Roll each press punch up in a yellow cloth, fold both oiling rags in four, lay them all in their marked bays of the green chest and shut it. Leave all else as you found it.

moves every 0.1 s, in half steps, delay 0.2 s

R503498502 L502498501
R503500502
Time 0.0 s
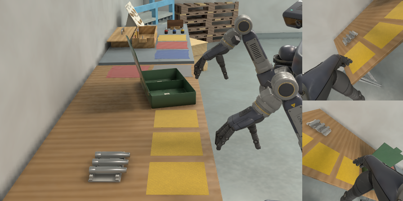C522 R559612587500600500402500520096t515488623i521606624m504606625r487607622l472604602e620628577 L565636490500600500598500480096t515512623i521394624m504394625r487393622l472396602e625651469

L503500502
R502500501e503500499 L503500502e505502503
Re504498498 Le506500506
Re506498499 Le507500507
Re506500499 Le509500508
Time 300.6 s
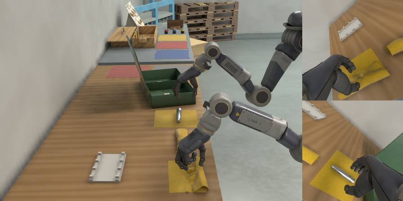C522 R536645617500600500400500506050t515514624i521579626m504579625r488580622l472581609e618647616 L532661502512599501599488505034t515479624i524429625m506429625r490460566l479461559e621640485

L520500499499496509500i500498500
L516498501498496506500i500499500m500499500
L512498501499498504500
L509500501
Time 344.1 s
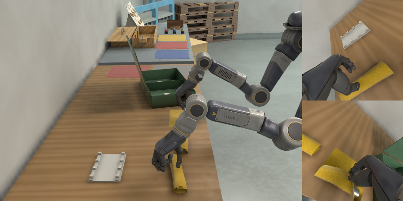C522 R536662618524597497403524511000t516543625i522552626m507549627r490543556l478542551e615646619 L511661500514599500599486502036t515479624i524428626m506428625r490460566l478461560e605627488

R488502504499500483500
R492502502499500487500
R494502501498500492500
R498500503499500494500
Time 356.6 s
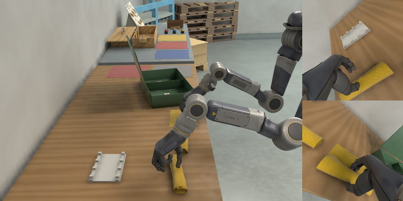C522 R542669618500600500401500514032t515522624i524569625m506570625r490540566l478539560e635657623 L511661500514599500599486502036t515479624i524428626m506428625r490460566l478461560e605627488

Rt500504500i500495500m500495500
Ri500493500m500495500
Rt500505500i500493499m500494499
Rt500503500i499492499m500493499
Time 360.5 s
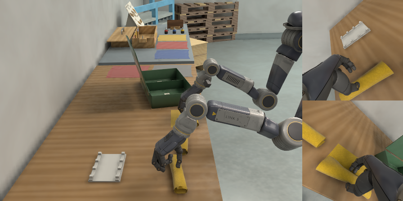C522 R541667618512599499401512507038t515520624i524573625m506573625r490540566l479539559e627653621 L511661500514599500599486502036t515479624i524428626m506428625r490460566l478461560e605627488

R484494502
R484492502t500502500
R486494503
R485496504
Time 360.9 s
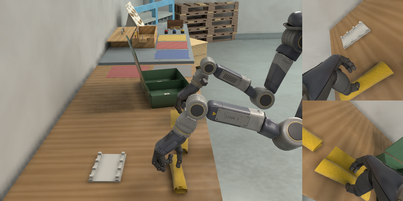C522 R537666618512599499401512508037t515521624i524573625m506573625r490540566l479539559e623652621 L511661500514599500599486502036t515479624i524428626m506428625r490460566l478461560e605627488

R488496504
R491498503
R491496503
R493498503
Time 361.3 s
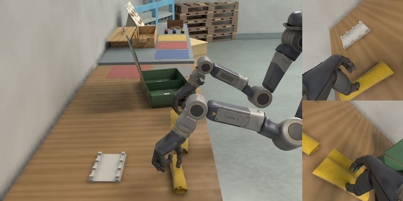C522 R534665619512599499401512508037t515521624i524573625m506573625r490540566l479539559e621650621 L511661500514599500599486502036t515479624i524428626m506428625r490460566l478461560e605627488

R496500502
R497498501
hold
hold
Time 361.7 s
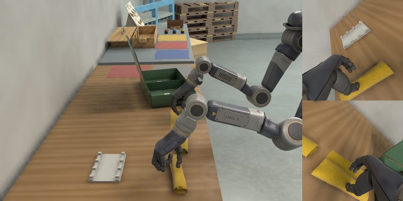C522 R533665619512599499401512508037t515521624i524573625m506573625r490540566l479539559e619649621 L511661500514599500599486502036t515479624i524428626m506428625r490460566l478461560e605627488

hold
R498500503
R493500503
R488500504t501502500
R485500504
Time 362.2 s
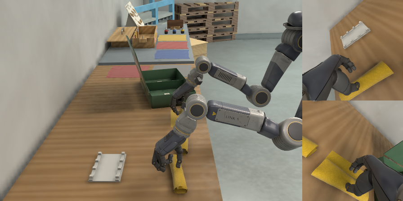C522 R532665619512599499401512508038t515520624i524573625m506573625r490540566l479539559e619649621 L511661500514599500599486502036t515479624i524428626m506428625r490460566l478461560e605627488

R486500503
R486502503t500503500
R488504504t500503500
R491504503
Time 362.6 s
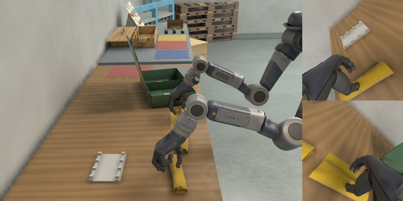C522 R529664619512599499401512507038t515520625i524573625m506573625r490540566l479539559e616647621 L511661500514599500599486502036t515479624i524428626m506428625r490460566l478461560e605627488

R492506504t500504499
R494506506
R497506505
R498508503
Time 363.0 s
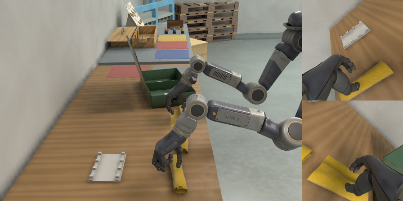C522 R526664619512599499401512507038t516520624i524573625m506573625r490540566l479539559e614645621 L512661500514599500599486502036t515479624i524428626m506428625r490460566l478461560e605627488

Rt499503500
hold
hold
Rt499499501
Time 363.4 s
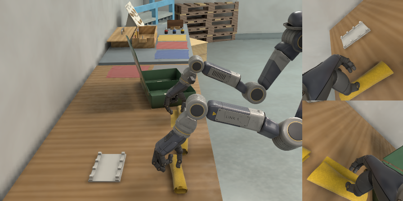C522 R525664619512599499401512508034t515524624i524573625m506573625r490540566l479539559e614645621 L511661500514599500599486502036t515479624i524428626m506428625r490460566l478461560e605627488

Rt499498501
Rt499497501
R505506503t499496501
R505504503500498500500
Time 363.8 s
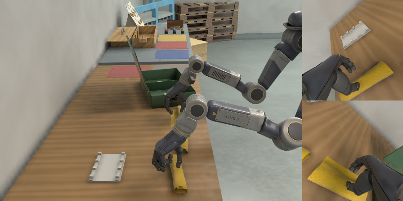C522 R525664619512599499401512508033t515525624i524573625m506573625r490540566l479539559e614645621 L511661500514599500599486502036t515479624i524428626m506428625r490460566l478461560e604627488

R506498502501496503500t499497501
R507492500501496503500
R510490499501496503500t500499500
R514488500501494503500t501500499
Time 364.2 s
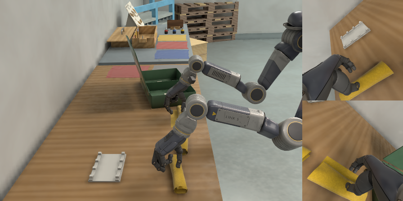C522 R525663620511599499401511506037t514521625i524573625m506573625r490540566l479539559e614646621 L511661500514599500599486502036t515479624i524428626m506428625r490460566l478461560e604628488

R520492499t501501499
R520498499
R520504499
R522506500
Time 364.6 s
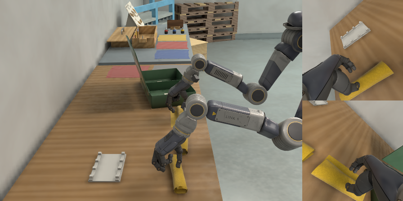C522 R528662619510599500401510503037t515521624i524573625m506573625r490540566l479539559e616647621 L511661500514599500599486502036t515479624i524428626m506428625r490460566l478461560e605627488

R516508501
R506514502
R502518501
R499520502
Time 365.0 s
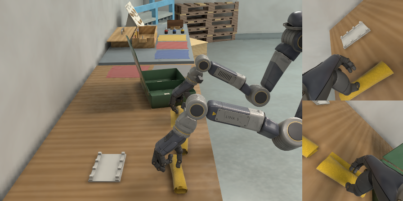C522 R532664619510599500401510503036t515521624i524573625m506573625r490540566l479539559e619649621 L511661500514599500599486502036t515479624i524428626m506428625r490460566l478461560e605627488

R494514501
R491506503
R486498503
R484492502
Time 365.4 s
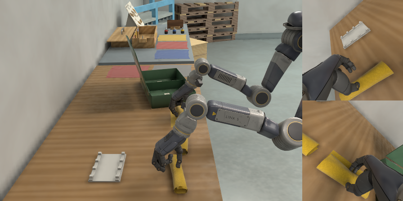C522 R530667619510599500401510503036t515521624i524573625m506573625r490540566l479539559e619649621 L511661500514599500599486502036t515479624i524428626m506428625r490460566l478461560e605627488

R483490503
R483492503t500501500
R482492502
R482494502t500502500
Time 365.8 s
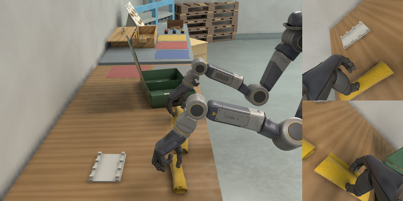C522 R527666619510599500401510503038t515520624i524573625m506573625r490540566l479539559e616647621 L511661500514599500599486502036t515479624i524428626m506428625r490460566l478461560e605627488

R482496502t500501500
R483496503
R483496503
R482498502
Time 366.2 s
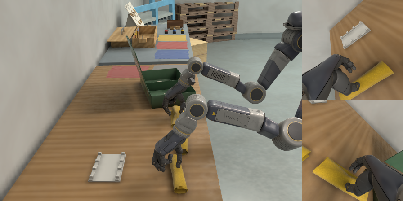C522 R522665619511599500401511503037t515521624i524573625m506573625r490540566l479539559e613644621 L511661500514599500599486502036t515479624i524428626m506428625r490460566l478461560e605627488

R482498502
R482498502
R483500503
R486502503t500502500
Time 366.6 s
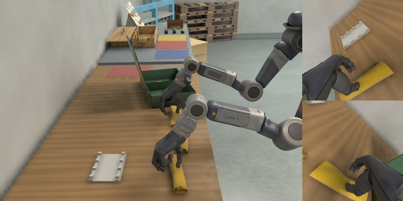C522 R518664619510599500401510503038t515520624i524573625m506573625r490540566l479539559e609641621 L511661500514599500599486502036t515479624i524428626m506428625r490460566l478461560e605627488

R489502502
R492504502t500503500
R495506504
R498506503t499503500
